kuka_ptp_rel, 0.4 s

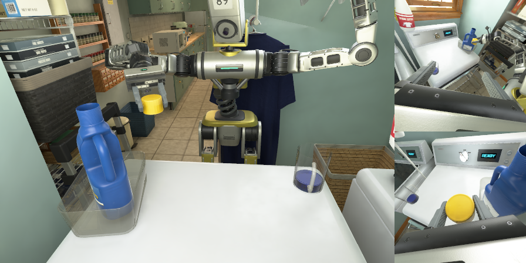R joints 114 59 -97 105 -93 48 23, 564 -196 1230, 72 40 -57, 49 -87 0, 57. L joints 109 67 -19 102 -60 107 18, 272 285 1463, 62 -63 -47, -71 -70 0, 110. Torso joints 472. Camera 1144 30 1453, -87 -16 -46, -15 99 -5

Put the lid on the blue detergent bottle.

R: PTP_REL {A1 4.80, A2 3.07, A3 3.05, A4 -7.50, A5 0.54, A6 10.02, A7 -0.79}
R: GRIP(47.4)
